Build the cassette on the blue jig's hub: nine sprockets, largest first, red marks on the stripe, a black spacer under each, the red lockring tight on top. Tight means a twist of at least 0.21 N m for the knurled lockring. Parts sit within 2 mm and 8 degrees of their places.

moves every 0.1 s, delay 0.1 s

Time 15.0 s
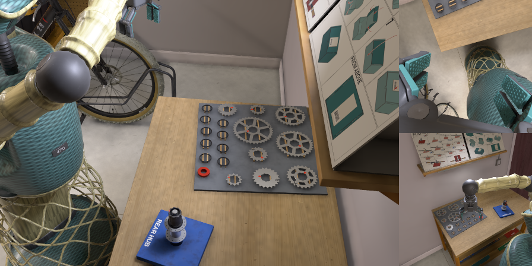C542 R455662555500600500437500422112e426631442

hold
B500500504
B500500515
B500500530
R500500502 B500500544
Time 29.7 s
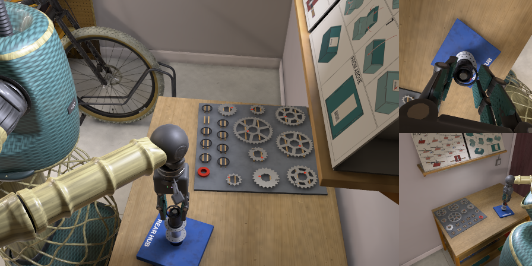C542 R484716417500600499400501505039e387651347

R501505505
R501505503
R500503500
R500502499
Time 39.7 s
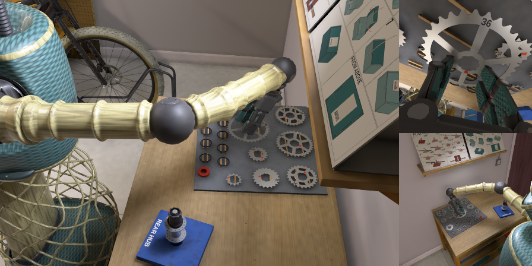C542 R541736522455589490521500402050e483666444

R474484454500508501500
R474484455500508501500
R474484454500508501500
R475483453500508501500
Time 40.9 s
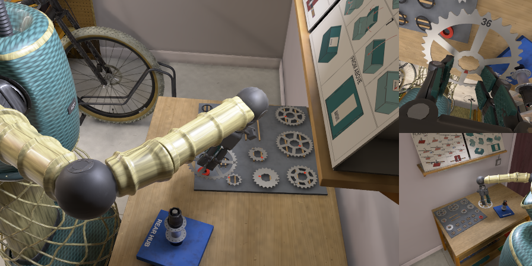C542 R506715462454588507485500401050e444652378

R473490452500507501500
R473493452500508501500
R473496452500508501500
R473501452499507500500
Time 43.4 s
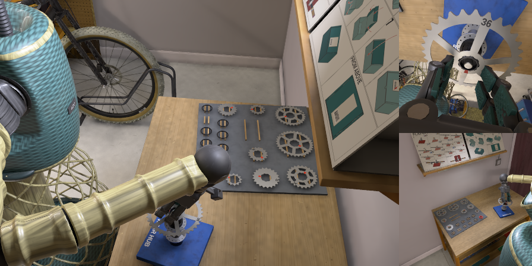C542 R482717419456588518464501407050e403659350

R500516501
R500515501
R500510501
R500506500
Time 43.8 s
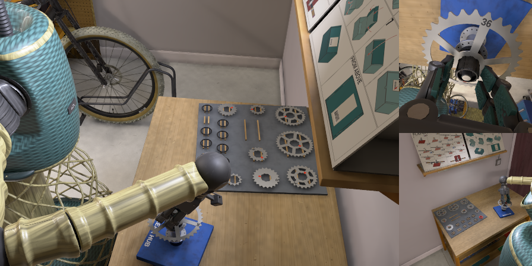C542 R482723419455588518464501407050e404661350

hold
hold
R500500501
hold
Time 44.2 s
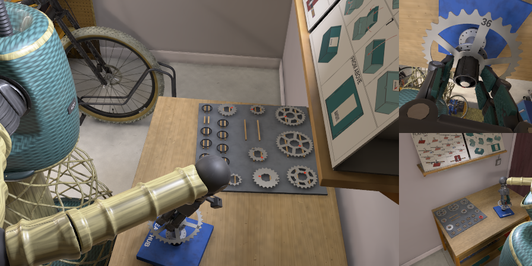C542 R482725419455588518464501407050e404662350

R500500501500501500510
R500500501500501500507
hold
hold
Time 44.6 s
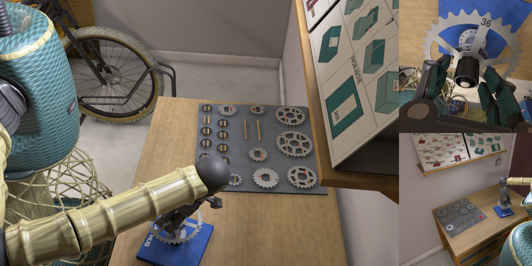C542 R482725419456588518463501407057e404662350

hold
hold
R499487501
R499475501
R500468503500501499500
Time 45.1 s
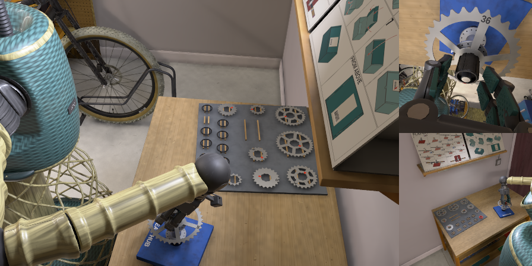C542 R482721419456588518463501407057e404661350

R502469509499503499500
R507477522498507498500e508492505
R511487536498512496492
R514497546497517495500
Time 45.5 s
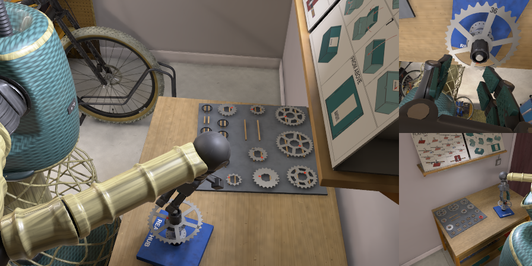C542 R484710426460589520456500410057e404657351

R514504550496521494500
R514510550496522493500
R515514549496523493500
R515518547495523494500
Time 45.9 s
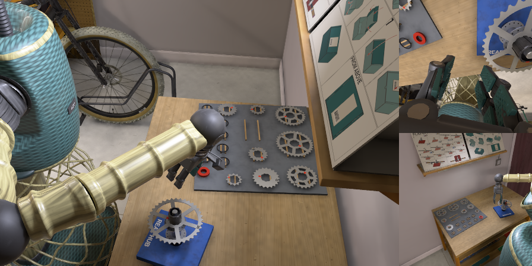C542 R490713447475594524431500428049e412652356

R514521546494523495500
R514523546494523495500
R513525544493522495500
R513527543493522496500e535490528
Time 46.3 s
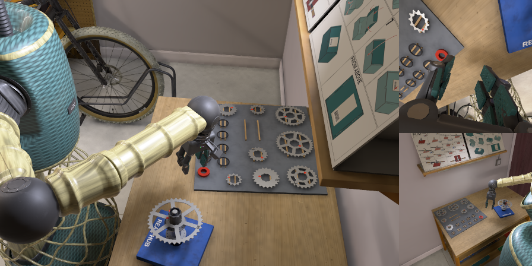C542 R497722466489597520411499455049e424647364

R513529543493523497500
R513530542493523497500
R512530541493522498500
R511530540493521499500
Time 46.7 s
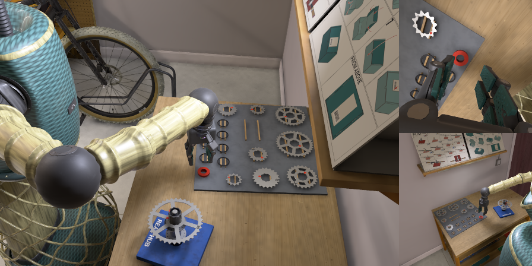C542 R502734484498599511401499487049e441641379

R511530537493521499500
R508526530494517499500
R506519520496512500500
R502509510498506500500
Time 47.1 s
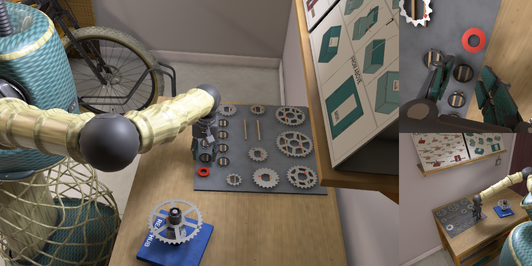C542 R506746499499600501401499515049e457639399

hold
R500500500
hold
hold
hold
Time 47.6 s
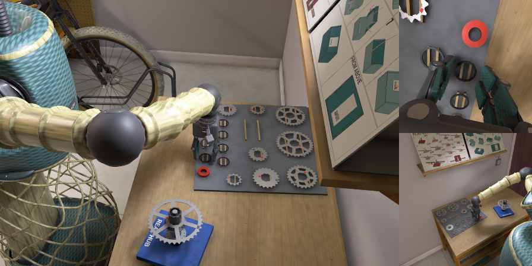C542 R507748500499600500402499518049e459639403

R499504501
R499507501
R500508501
R500506501
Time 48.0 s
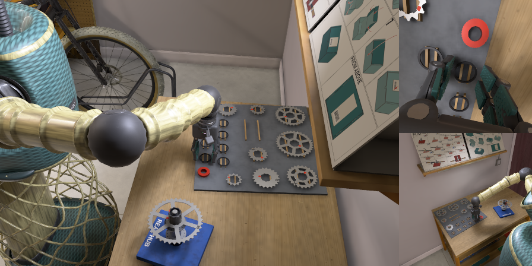C542 R507750500499600500402499518049e460640403

R499503501
hold
hold
R500500500500501500483
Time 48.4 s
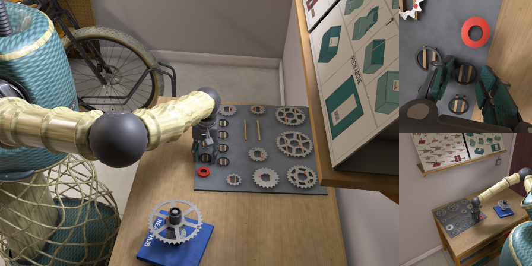C542 R506751501499600500402499518049e460640403

hold
hold
hold
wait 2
R499488498500500500490
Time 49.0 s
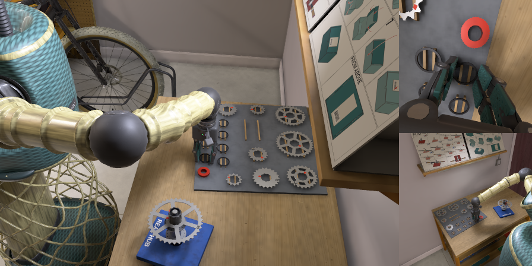C542 R507751500499600500402499519039e460640403

R498477494
R495468483
R492466471
R490467463
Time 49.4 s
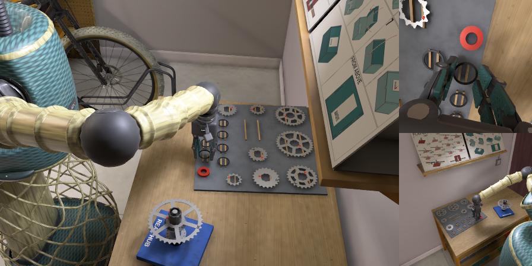C542 R506743497500600500402500519039e456636399

R490470460e466493465
R489472459e465496465
R489474458
R488474458
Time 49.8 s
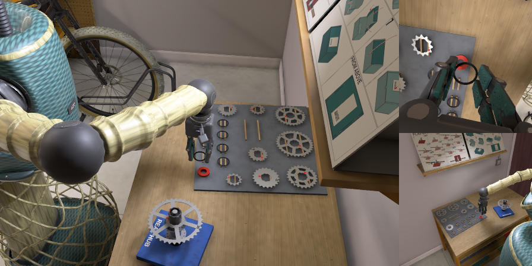C542 R501729480500600501402500519039e441632384

R488476457
R488478456
R488480455
R488483454
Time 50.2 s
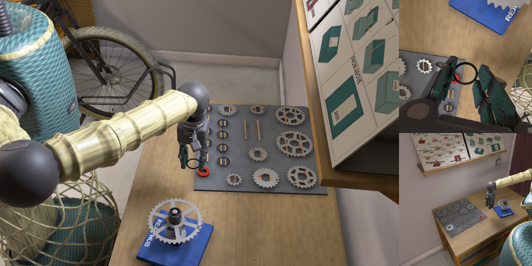C542 R496718461500600501402500519039e423632370

R488486453
R488492452e462517474
R488497451
R488502450
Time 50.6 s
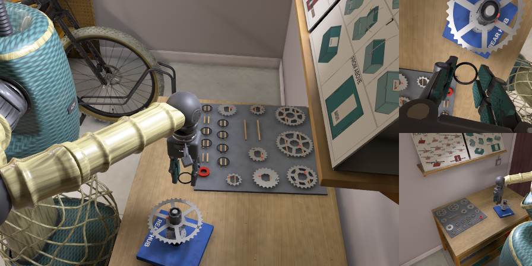C542 R490712441500600501402500519039e405637358

R488505454
R490506464
R493507475499500501500
R497507488
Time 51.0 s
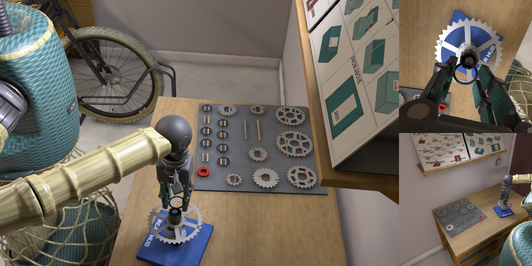C542 R485714422500600501402500519039e390645350

R500506497
hold
hold
hold
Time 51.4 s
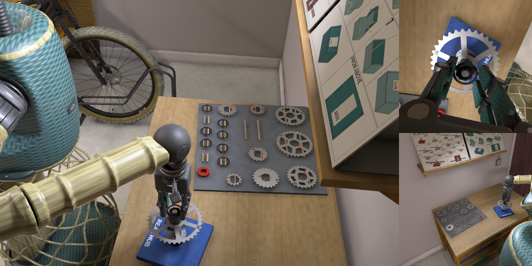C542 R485716419499600500402499519039e388647349

R500503501
R499506502
R500504501
R501501500
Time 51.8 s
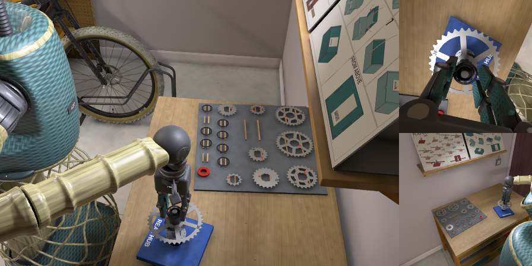C542 R484718419499600500402499519039e388647348

R500501501
R500501502
hold
R499500501
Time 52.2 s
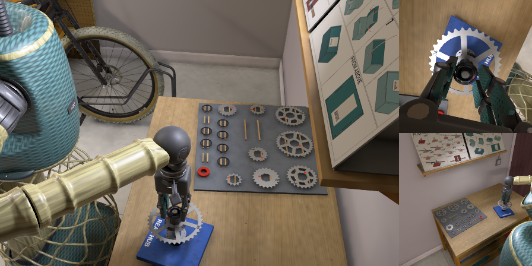C542 R485718419499600500402499519039e389647349

R499500500
hold
hold
R499506501
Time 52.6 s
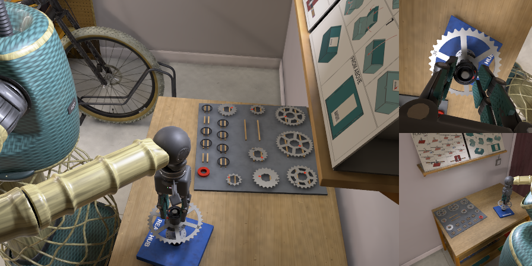C542 R485718419499600501402499519039e389647348

R500512501
R500515501
R500514501
R500510501
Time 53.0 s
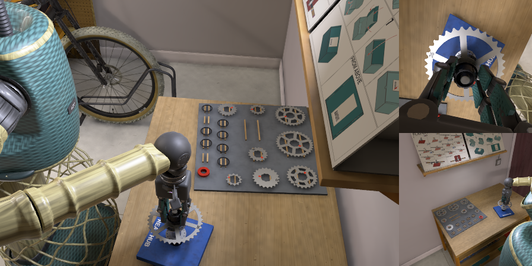C542 R484724419499600500402499519039e389648348

R499505501
hold
hold
R500500501
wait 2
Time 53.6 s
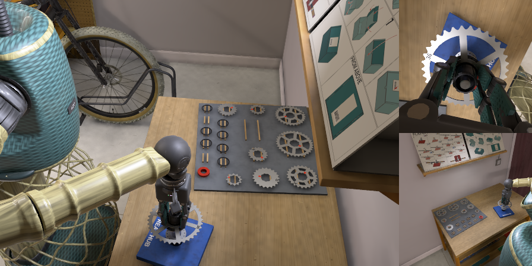C542 R484726419499600500402499519039e390649348

hold
R499500500499500500510
R499500500499500500509
R500500501500500500500
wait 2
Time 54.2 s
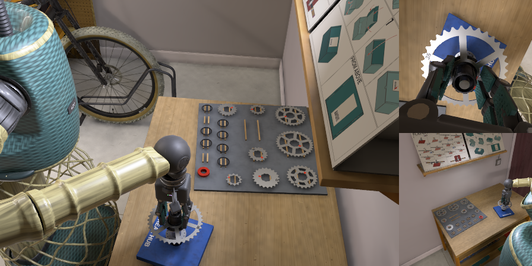C542 R484726419499600500402499519048e390649348

hold
R500487501
R500474501e497495501
R503468505500498500500e501492503
R509472510499496500500
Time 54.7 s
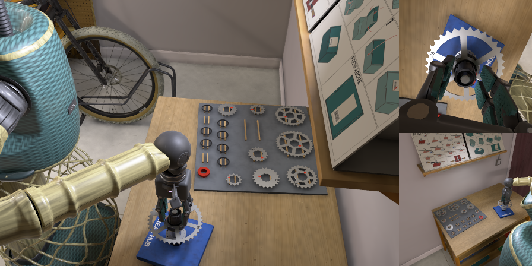C542 R485722419499600500402499519048e389648348

R521481520498492500500
R532491530497488501500
R537500537495483501500
R538505539495480499510
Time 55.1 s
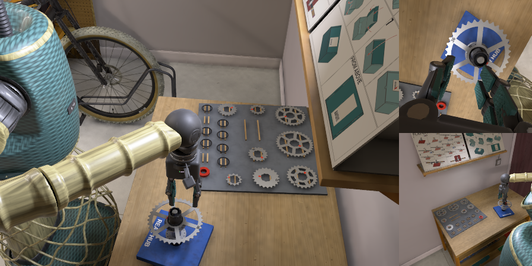C542 R493712427499600497400499507048e400640355

R538507538495479498500
R538509537495478498500
R539511537495477498500e546497532
R539512537495477498500e544501532
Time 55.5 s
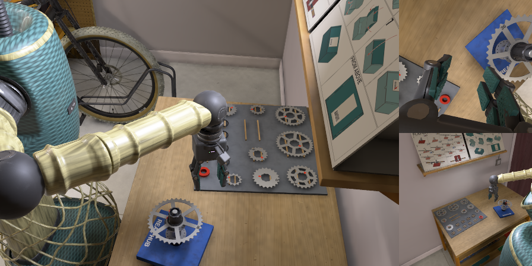C542 R510715443501599490403499476058e422633369

R538512537495477497500
R538513537496477496500
R538513537496477496500
R538513536496477495500
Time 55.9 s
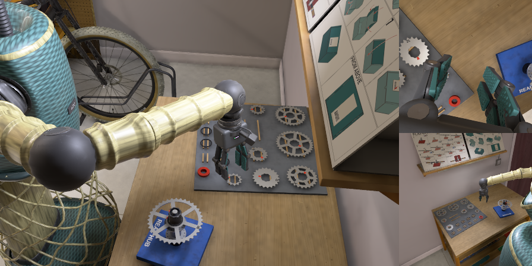C542 R527720459509598484417499444058e441633384

R538513536496477495500
R538514536497477495500
R538514536497477494500
R538514536498477494500
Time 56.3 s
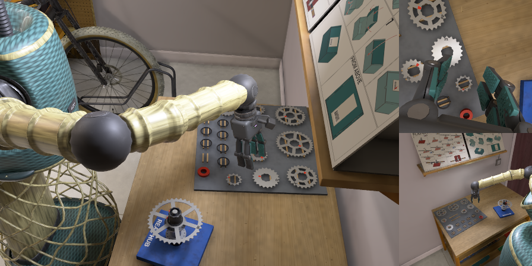C542 R543726475520597484441499420058e455636398

R538513537498477494500
R538513536498477494500
R538514536499477494500
R538514536500477494500e519524521
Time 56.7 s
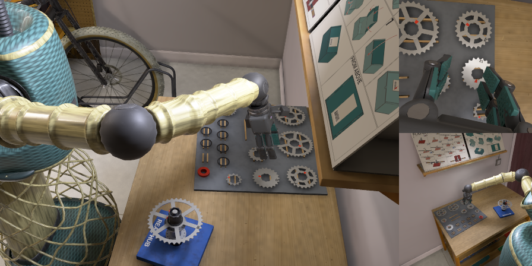C542 R560732491532594490471499404058e466642411

R538514535500477493500
R538516535500477493500
R537517535501479494500
R535518533501482495500
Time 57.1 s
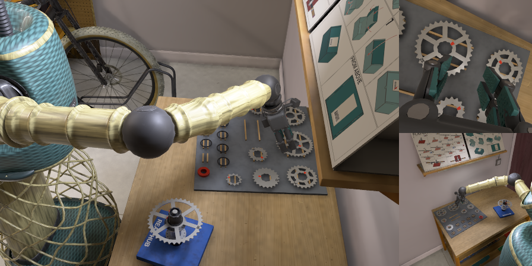C542 R577739507540591502505500400058e474652422

R528516526501486495500
R519512518501490496500
R510505508501494497500
R503502501
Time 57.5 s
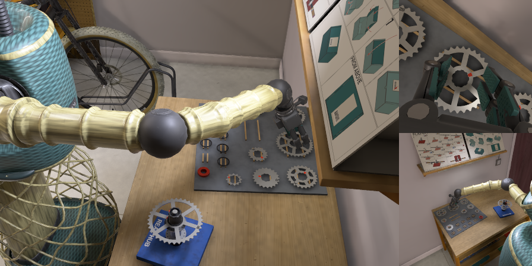C542 R589746519543589512527500404058e480663431

hold
hold
R500503500500501500500
R500507501
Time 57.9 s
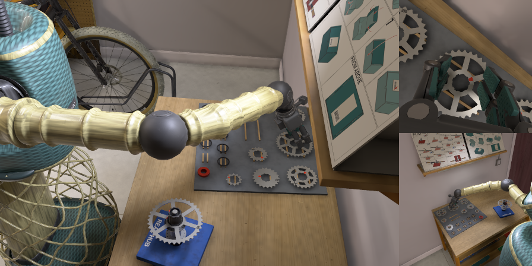C542 R590746519544589514529500404058e480664431

R500508501
R500507500501500500500
R500504500
R500502500
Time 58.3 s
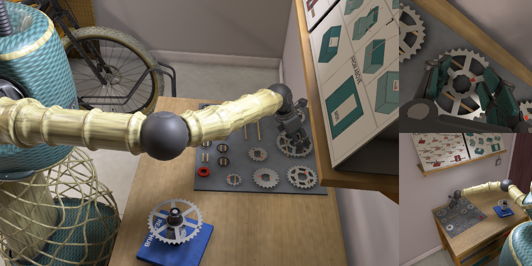C542 R590750519544589514528501404058e480665432

hold
R500500500500500500487
hold
hold
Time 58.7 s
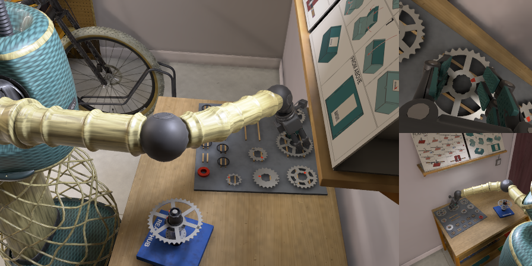C542 R590750519544589514528501404057e480666432

hold
hold
R499500501500500500492
hold
R500500500
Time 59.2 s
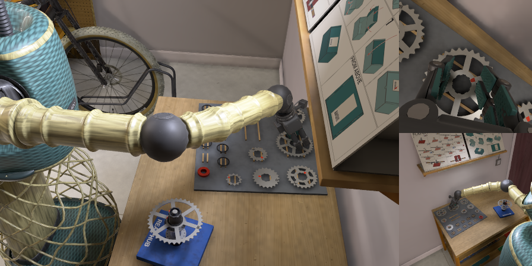C542 R590750519544588514528501404050e480666432

hold
R500500500
hold
R498493499500502500500
R495482496500504500500
R487473488500508500500
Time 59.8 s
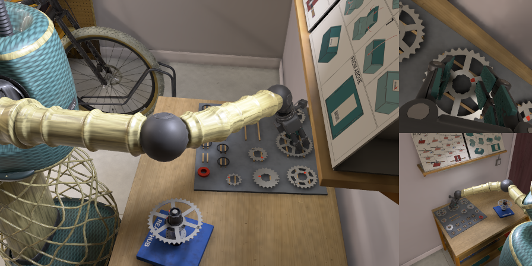C542 R589750519544589514528501404049e480665431

R476470477500513500500
R468473468500519500500
R464479463500524501500e482470474
R462483463500528501500e483473479
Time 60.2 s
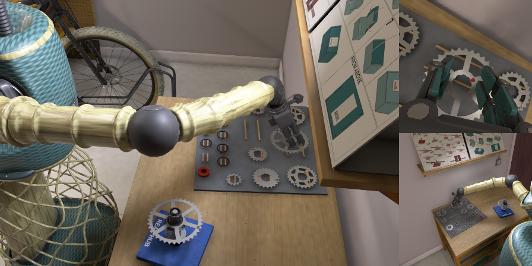C542 R580738510547588505508501400050e475652423

R462485462499530501500e483474482
R461485463499531501500
R461484462500531501500
R461484462500531501500
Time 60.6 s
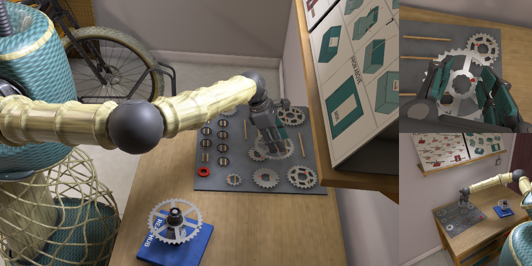C542 R564731494545588485465501406050e467641414

R462484462500531501500
R461485462499532501500
R461485462499532501500
R461484463500531501500
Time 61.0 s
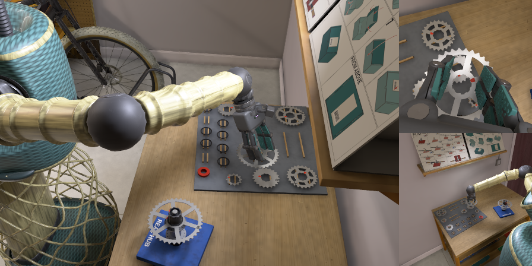C542 R547724477533588467427501431050e459632407

R461485463500531501500e482490482
R460486462499531501500
R460486462499532501500
R460486463500532501500
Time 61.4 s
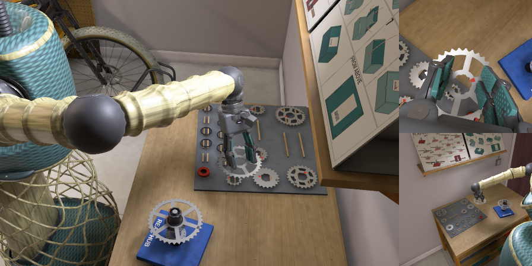C542 R530717461515588455404501471050e450626398

R460488463500531501500
R460490462500531501500
R460492462500531501500
R459495462500531502500e470504469
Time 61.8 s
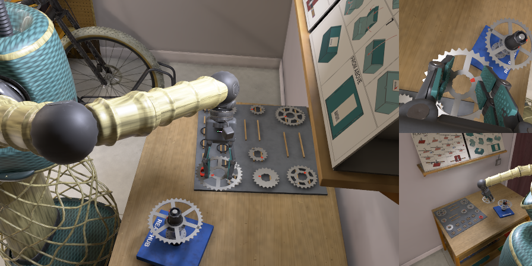C542 R514712447496588453401501511050e439623388

R459498463500531502500
R460501462500530501500
R460503462500526501500
R465505467500521501500e465498478
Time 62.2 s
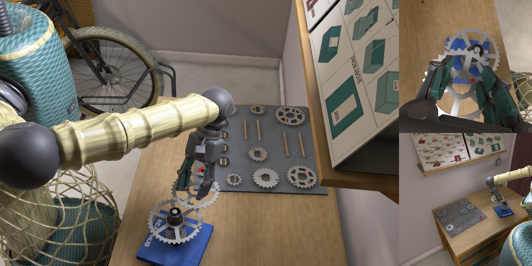C542 R495711428473588461419500558050e424625374

R473507476500517501500e473493488
R484506486500512501500
R494506495
R499505499
